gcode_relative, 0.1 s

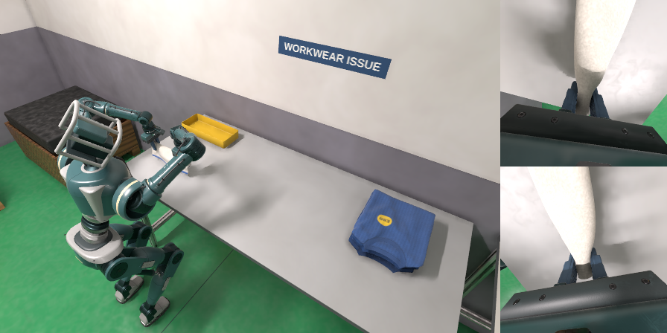R 453 -72 894, 8 -1 -100, 100 -1 8, 23. L 449 166 895, 11 0 -99, -99 -1 -11, 21. Base. Camera -340 -1067 1923, 62 43 -66, 58 -82 0

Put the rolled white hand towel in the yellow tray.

T1 G91 G1 X4.5 Y1.6 Z9.2 A0.1 B-0.9 C0.0 S18.2
T2 G91 G1 X4.5 Y2.2 Z9.4 A0.0 B-0.9 C0.0 S19.5
